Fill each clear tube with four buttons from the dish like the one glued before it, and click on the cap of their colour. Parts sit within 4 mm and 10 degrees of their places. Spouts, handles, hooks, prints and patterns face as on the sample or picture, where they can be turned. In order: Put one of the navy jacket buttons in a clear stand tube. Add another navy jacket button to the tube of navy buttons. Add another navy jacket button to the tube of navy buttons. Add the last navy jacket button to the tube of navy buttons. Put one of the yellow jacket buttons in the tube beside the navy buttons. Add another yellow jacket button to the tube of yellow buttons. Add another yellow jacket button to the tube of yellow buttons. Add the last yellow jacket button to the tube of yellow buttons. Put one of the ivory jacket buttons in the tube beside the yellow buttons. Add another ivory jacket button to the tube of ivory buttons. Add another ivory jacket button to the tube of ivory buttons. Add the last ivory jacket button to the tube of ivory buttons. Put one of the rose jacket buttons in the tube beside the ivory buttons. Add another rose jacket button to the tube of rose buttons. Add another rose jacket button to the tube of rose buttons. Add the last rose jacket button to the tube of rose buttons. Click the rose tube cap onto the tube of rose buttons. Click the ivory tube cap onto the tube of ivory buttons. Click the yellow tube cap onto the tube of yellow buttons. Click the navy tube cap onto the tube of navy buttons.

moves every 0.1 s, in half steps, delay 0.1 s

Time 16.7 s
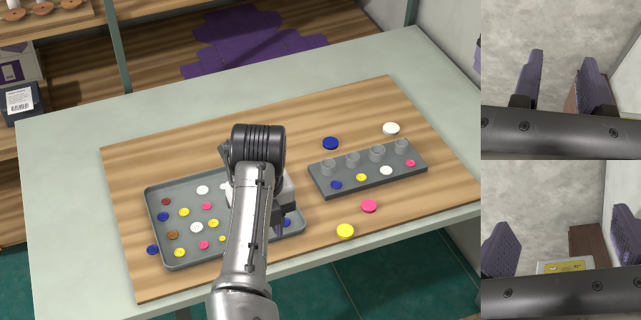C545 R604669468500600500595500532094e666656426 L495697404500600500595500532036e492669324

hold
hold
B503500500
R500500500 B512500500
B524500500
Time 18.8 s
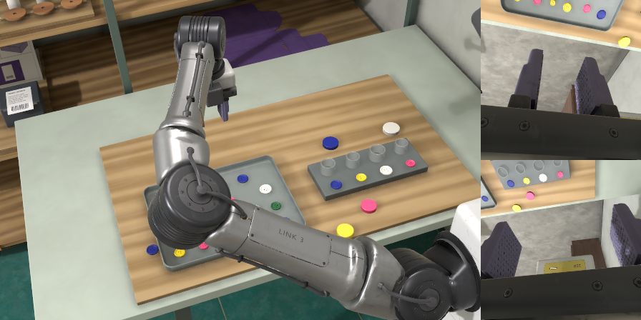C545 R583668538500600500595500532094e644655495 L473697474500600500595500532036e469669394

hold
hold
hold
hold
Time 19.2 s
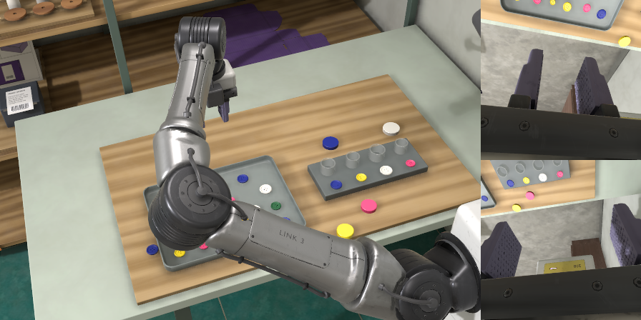C545 R583668538500600500595500532094e644655495 L473697474500600500595500532036e469669394

L511516498
L521534496500498500500e488522496
L534556494e482536495
L545574492500498500500e484536494
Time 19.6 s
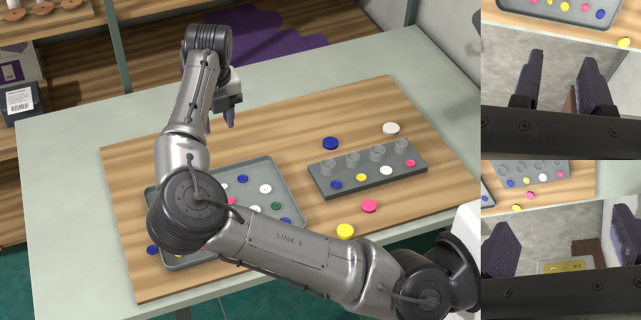C545 R583668538500600500595500532094e644655495 L476702473500600500595500533036e468671393

L554584491500496500500
L556588490e484540501
L556590490499498498500
L556590490501496497500
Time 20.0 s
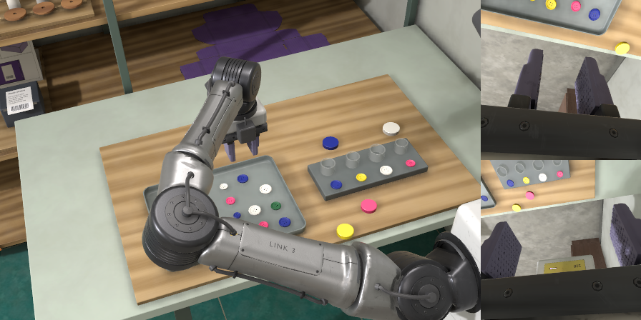C545 R583668538500600500595500532094e644655495 L487721471500600500594500535036e465679393

L557590489502496499500e491540515
L556590490500498500500
L554586491500498500500
L552580492500496500500
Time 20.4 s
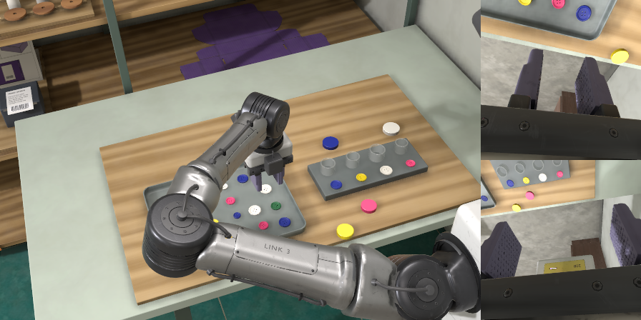C545 R583668538500600500595500532094e644655495 L500740469500600500593500537036e463687396

L545570492
L533556492
L523538495e502506518
L515524497e503498512
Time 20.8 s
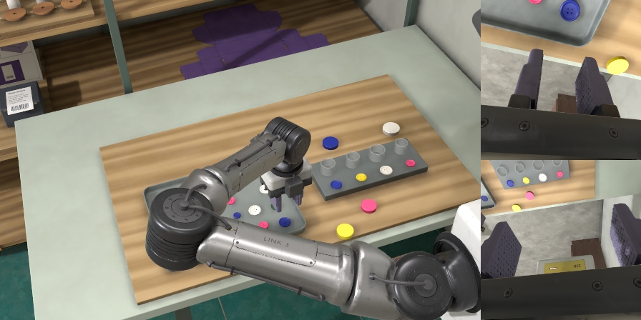C545 R583668538500600500595500532094e644655495 L508753467499600500592501538036e463690402

L509510499
L503502501
hold
hold
L498512504500496500500e497514502
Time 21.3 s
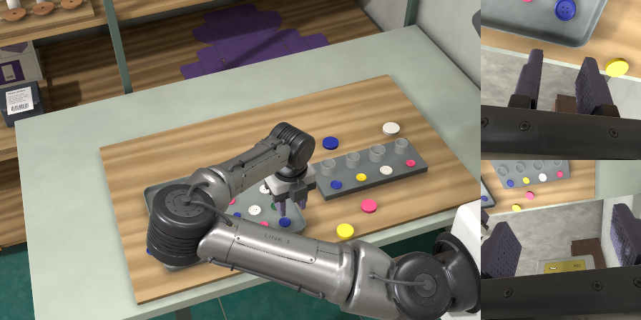C545 R583668538500600500595500532094e644655495 L510757467500600500592500538036e463690404

L495526511500490500500e496526508
L494542516500486500500e497530517
L493552522500484500500e499526524
L492552520500486500500e504516524
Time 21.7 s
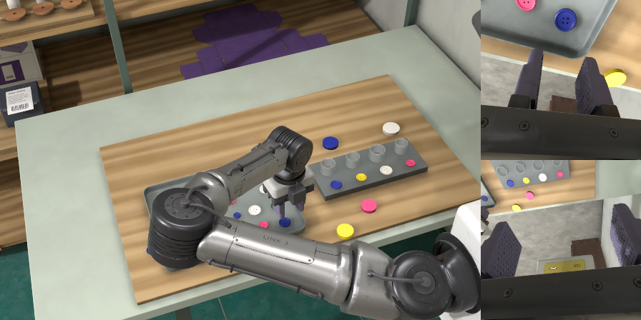C545 R583668538500600500595500532094e644655495 L509762469500600500590500544036e462694406

L494544516500490500500
L495528511500494500500
L497518507
hold
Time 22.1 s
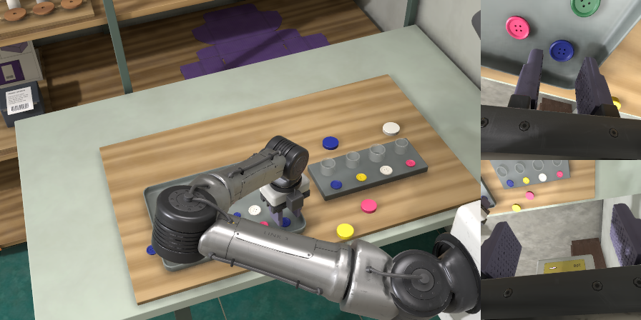C545 R583668538500600500595500532094e644656495 L508771473500600500586500551036e463698410

hold
L500500500
hold
L500502500
L500512500
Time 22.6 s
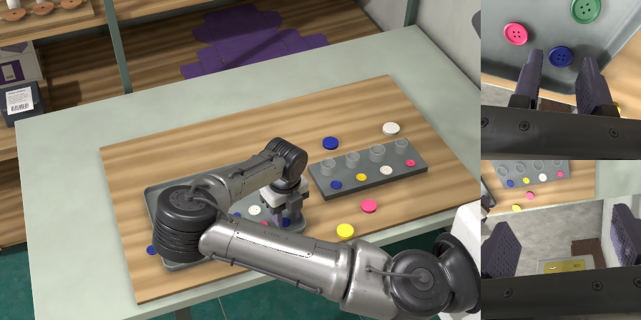C545 R583668538500600500595500532094e644656495 L508772473500600500586500551036e463698411

L500522500
L500522500
L500518500
hold
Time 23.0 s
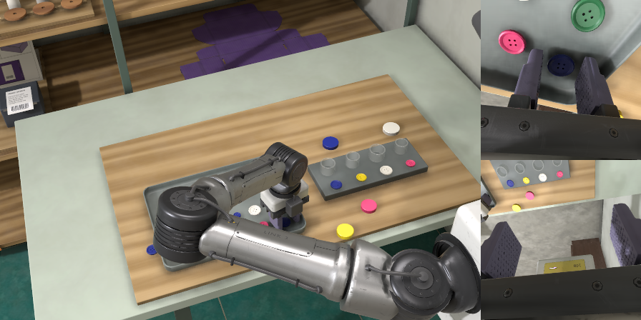C545 R583668538500600500595500532094e644656495 L508776473500600500586500551036e463700412

hold
L500500500502500499464
hold
hold
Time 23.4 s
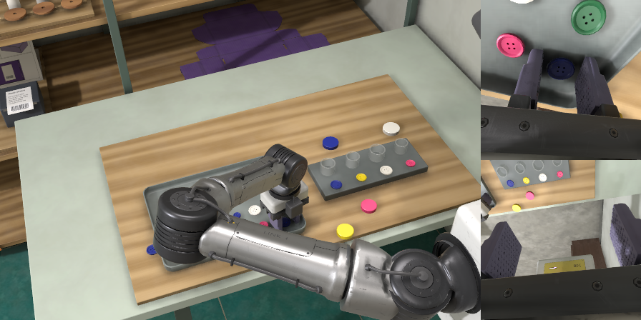C545 R583668538500600500595500532094e644656495 L508777473500600500586500551036e463700412

hold
hold
hold
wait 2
L500482500500502500500
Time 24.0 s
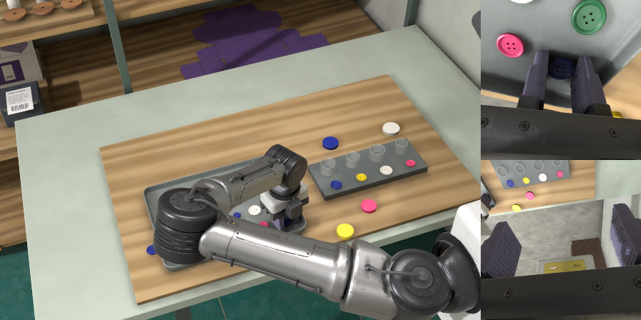C545 R583668538500600500595500532094e644656495 L508777473500600500586500551026e463700411

L502464503500504500500
L514446517500508500500
L528436535498512501500e516464535
L545444557498512501500e530458564
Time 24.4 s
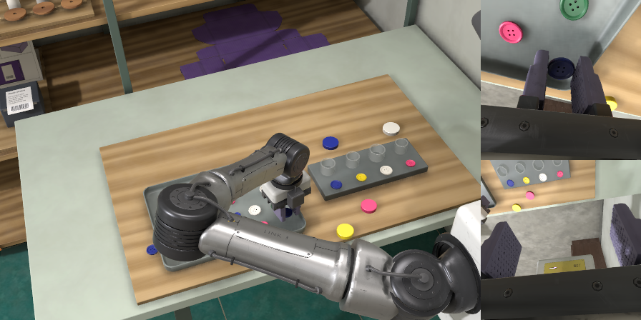C545 R583668537500600500595500532094e644656495 L509770474500600500587500548026e464698411

L557462575500512500500
L563482581500512500500
L565492580502512499500
L562498576502512499500
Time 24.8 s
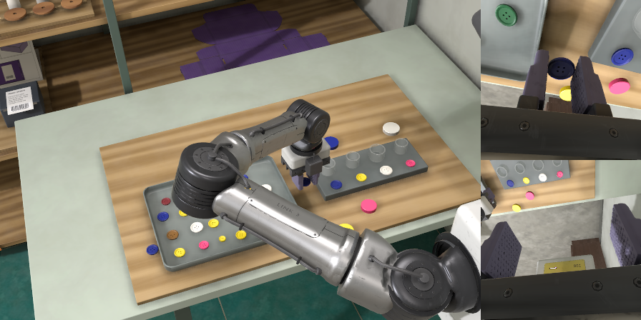C545 R583668538500600500595500532094e644656495 L522761491500600499592500539026e472691428

L557500572502512499500e555494576
L546504558500510500500e547498560
L533506543501508502500
L521510524
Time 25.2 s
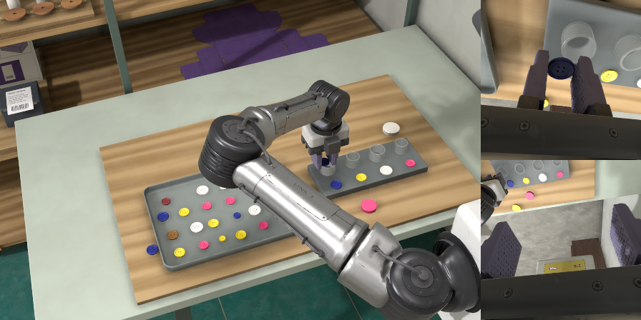C545 R583668538500600500595500532094e644655495 L533762506500600499595500531026e483691444

L512512514
L504510507
L499508503
L500504500
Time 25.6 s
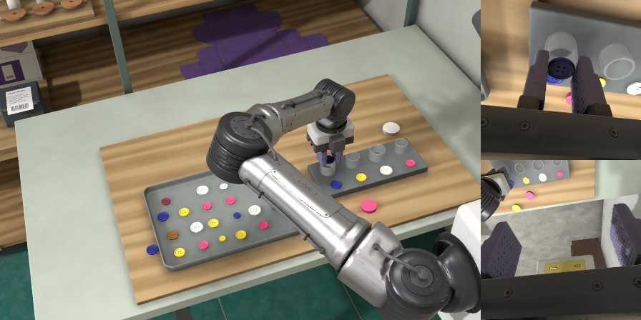C545 R583668538500600500595500532094e644655495 L535764508500600500595500530026e486693448

hold
L500500500
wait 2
L498504501
L498510501
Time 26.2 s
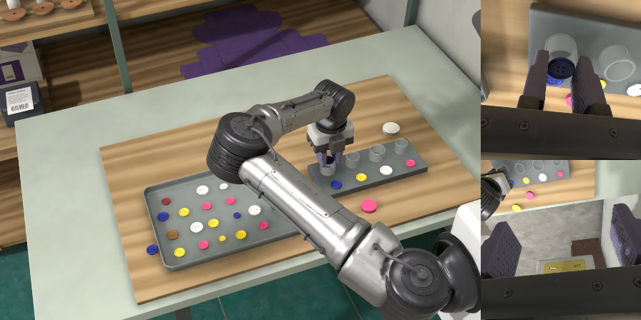C545 R583668538500600500595500532094e644655495 L535764509500600500595500530026e486693449

L500512500
L500508500
L500504500
hold
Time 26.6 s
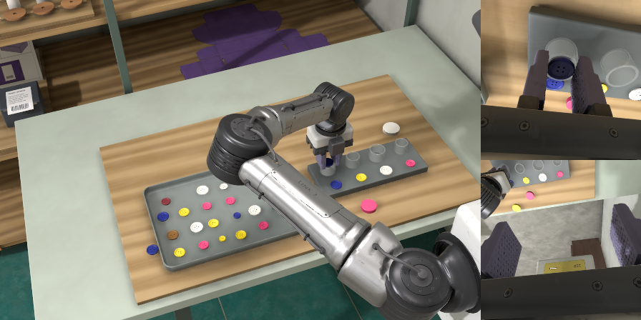C545 R583668538500600500595500532094e644655495 L535766509500600500595500530026e486694449

hold
L500500500500500500511
hold
hold
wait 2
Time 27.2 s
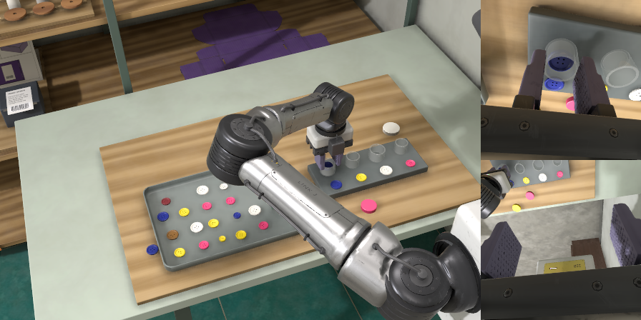C545 R583668538500600500595500532094e644655495 L535766509500600500595500530036e486694449

hold
hold
hold
L490488499
L476478499500498500500
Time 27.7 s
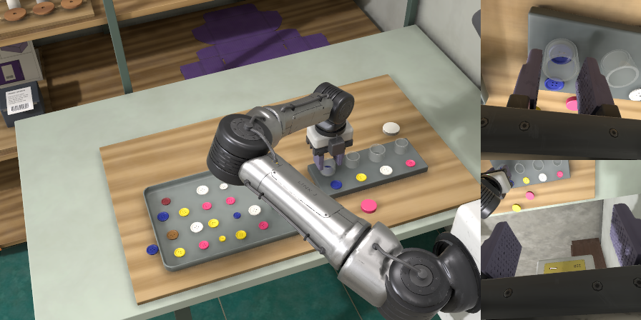C545 R583668538500600500595500532094e644655495 L535766509500600500595500530037e486694449

L445480500
L416488500500498500500e467498462
L399494500500496500500e463502455
L395500500500496500500e465510458
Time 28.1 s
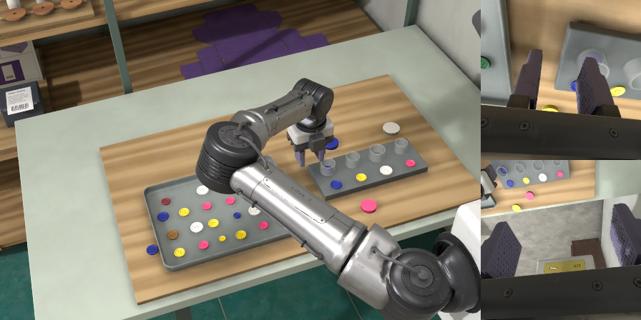C545 R583668538500600500595500532094e644655495 L521762509500600500595500532037e481693443

L395504500e469512460
L395506500500496500500e474510464
L398512498
L406520500500498500500
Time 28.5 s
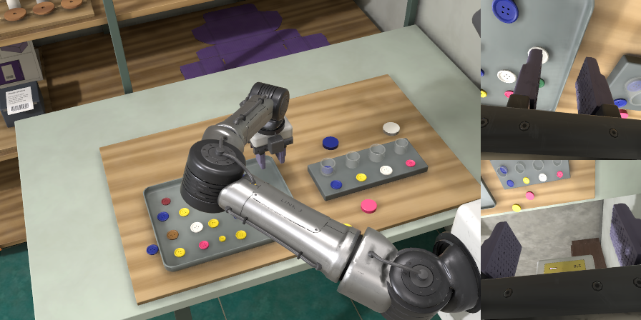C545 R583668538500600500595500532094e644655495 L498763509500600500594500535037e474695434

L428530500500498500500
L452536500
L477534501501498502500
L493526500
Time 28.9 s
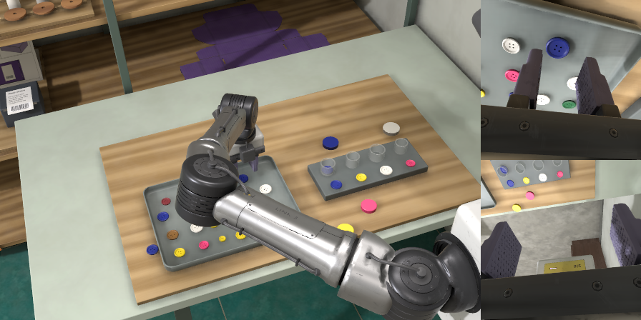C545 R583668538500600500595500532094e644655495 L484770508501600500593500536037e471700431

L499514498
L500504500
hold
hold
L500512500
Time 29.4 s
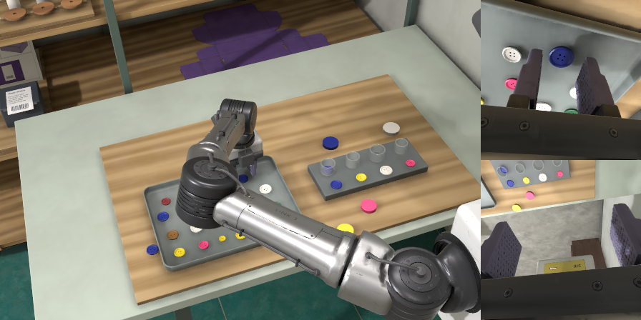C545 R583668538500600500595500532094e644655495 L484772508500600500593500536037e471702431

L500522500e504504509
L500524500
L501516502
L500510500
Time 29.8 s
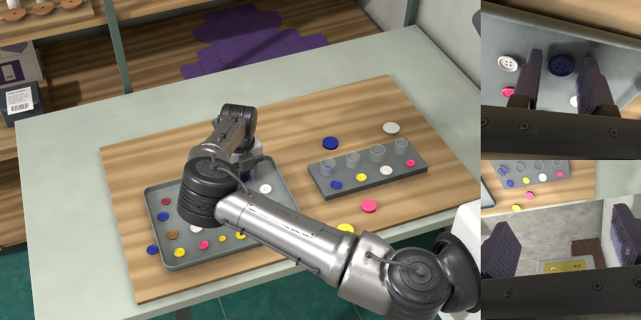C545 R583668538500600500595500532094e644655495 L484776508500600500593500536037e472703432

hold
hold
L500500500500500500463
hold
hold
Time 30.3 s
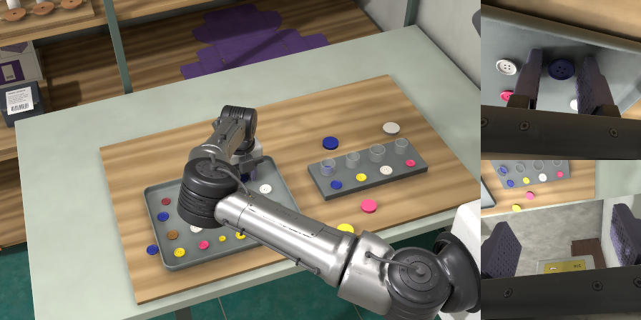C545 R583668538500600500595500532094e644655495 L484777508500600500593500536037e472704432

hold
hold
hold
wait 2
L500484500
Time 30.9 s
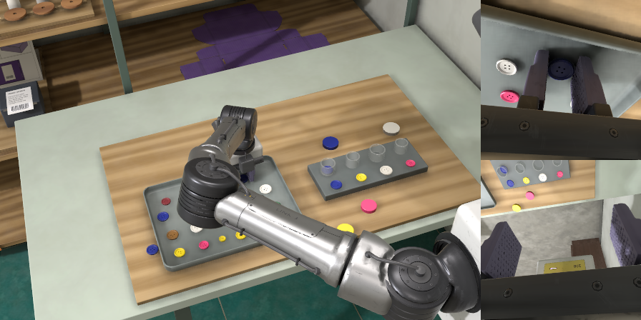C545 R583668538500600500595500532094e644655495 L484777508500600500593500536026e472704432

L504466499500498500500
L519446500500494500500
L539436501500492500500
L566446502500492500500e511464509
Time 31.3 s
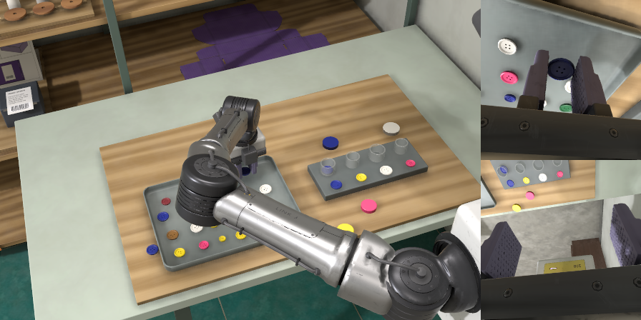C545 R583668538500600500595500532094e644655495 L487769508500600500592500539026e471701431

L587464500499494498500e518468519
L598480500499494498500
L601490500500492500500
L601494500500492500500
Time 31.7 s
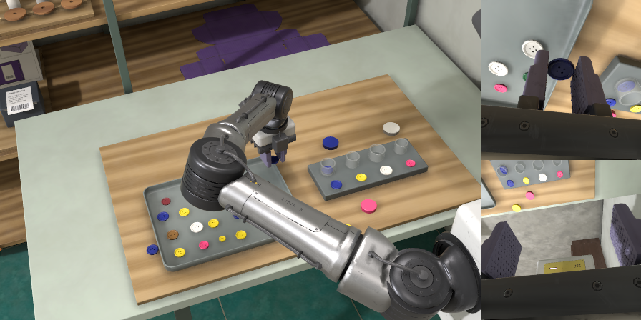C545 R583668538500600500595500532094e644656495 L505761508500600500590500544026e475694435

L598498500500492500500e531488540
L594504500499492498500e534488540
L585506501499494498500e536490541
L565512500500494500500e528500532
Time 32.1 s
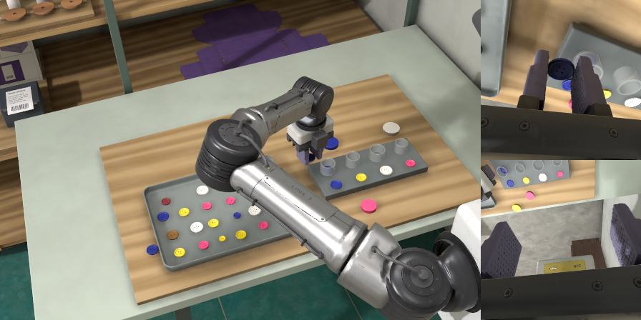C545 R583668538500600500595500532094e644655495 L526762509500600500587500549026e481692443

L545514499e520504523
L526516500
L512516499
L503512501
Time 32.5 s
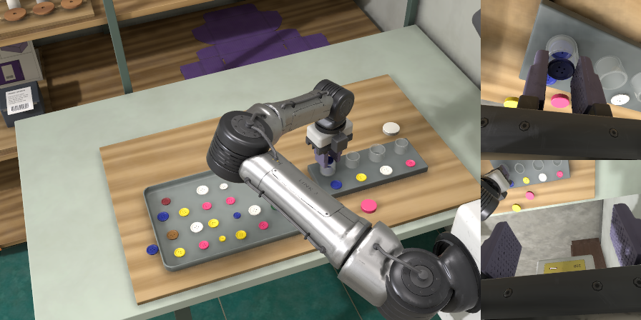C545 R583668538500600500595500532094e644655495 L535765509500600500586500551026e486692448

L500508500
hold
L500502500
hold
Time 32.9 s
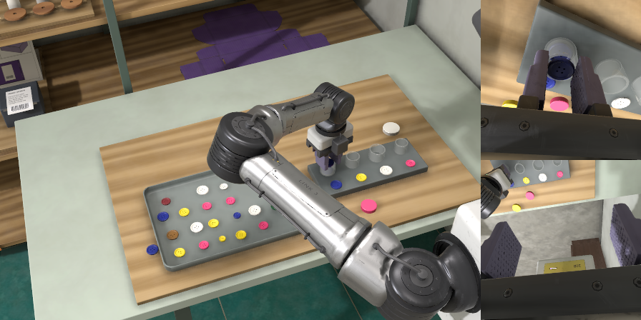C545 R583668538500600500595500532094e644655495 L535766509500600500586500551026e486693449

hold
L500500500500500500511
hold
hold
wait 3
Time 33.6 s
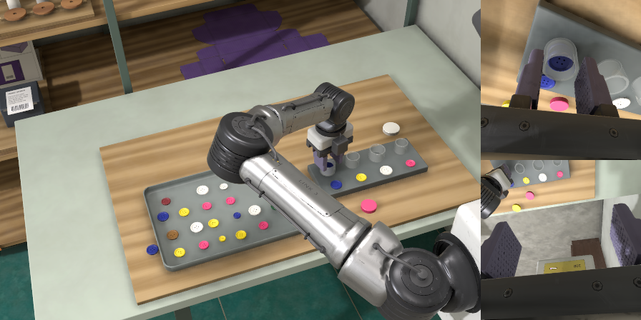C545 R583668538500600500595500532094e644655495 L535766509500600500586500551037e486693449

hold
hold
L489488498500494500500
L474478493500488500500
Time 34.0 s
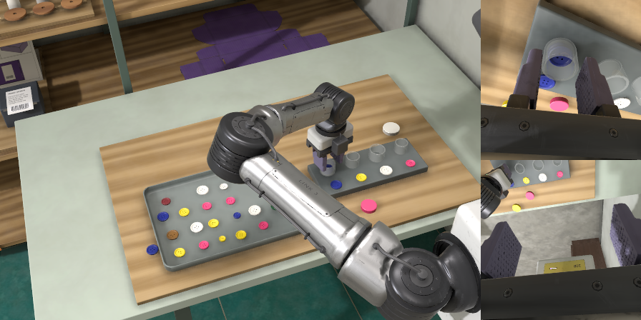C545 R583668538500600500595500532094e644655495 L535766509500600500586500551037e486693449

L444478484500480500500
L417486476500474500500
L402494471500474500500e453494435
L398498469500474500500
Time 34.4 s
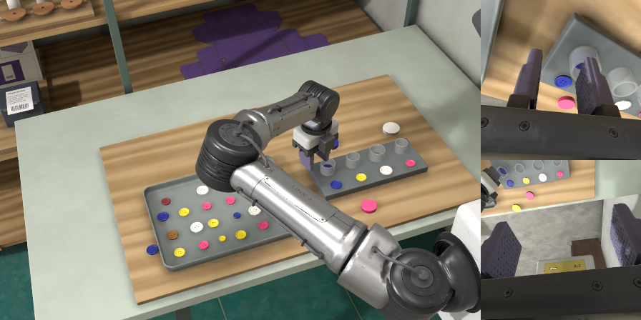C545 R583668538500600500595500532094e644655495 L524762506500600500578500563037e480692441

L396500470500474500500
L395502469500474500500
L396502470500474500500e466508438
L396502470498472501500e472506444
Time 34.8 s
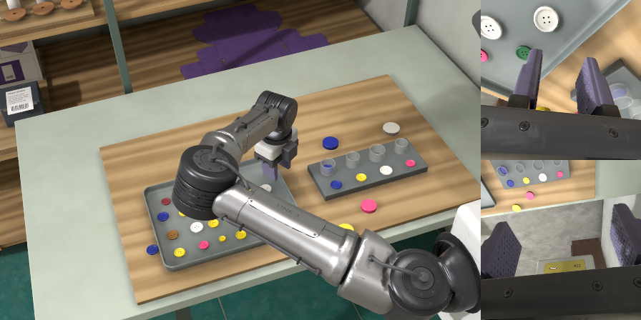C545 R583668538500600500595500532094e644656495 L502762499500600500564500577037e470693426

L396502470498472501500e476506446
L396502470500474500500
L396502470500474500500
L395504469500474500500
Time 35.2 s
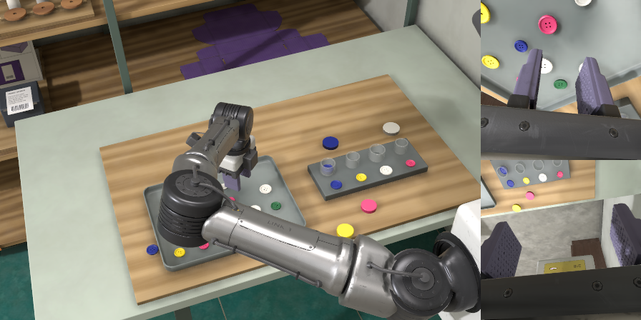C545 R583668538500600500595500532094e644655495 L479762492500600500547500588037e465695414

L396504470501474502500
L396504470501474502500e491508468
L400508472500474500500e494508480
L409516474500474500500e496512486
